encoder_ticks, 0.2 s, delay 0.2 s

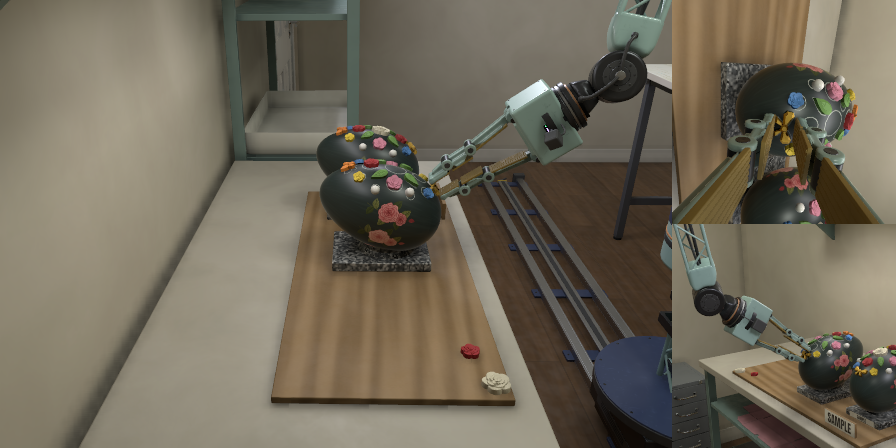R joints -37 37 124 -125 42 70, 798 348 1033, 80 -8 -59, 59 -3 81, 25. Torso joints 149. Base. Camera 966 1412 1446, 3 -90 -43, -100 -3 -1
1627,2474,3461,625,2521,2844,25,149,0,0,2048

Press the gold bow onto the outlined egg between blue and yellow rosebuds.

1609,2509,3494,565,2648,2934,25,149,0,0,2048
